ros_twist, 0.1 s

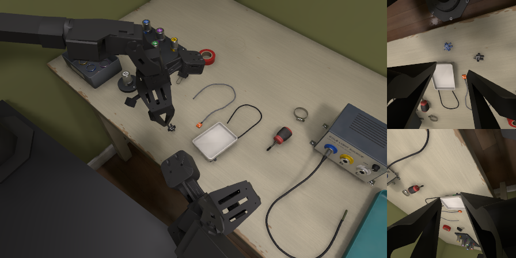R 256 -120 169, 51 7 -86, -79 44 -43, 26. L 351 97 167, 1 -19 -98, 58 80 -15, 40. Camera 117 -149 664, 42 29 -86, 57 -82 0

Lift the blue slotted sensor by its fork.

right_twist: {linear: {x: 0.007, y: 0.017, z: -0.033}, angular: {x: -0.76, y: -0.33, z: 0.95}}
right_gripper: {position: 0.026}
left_twist: {linear: {x: 0.008, y: -0.068, z: -0.093}, angular: {x: 0.24, y: -0.17, z: -1.18}}
left_gripper: {position: 0.040}
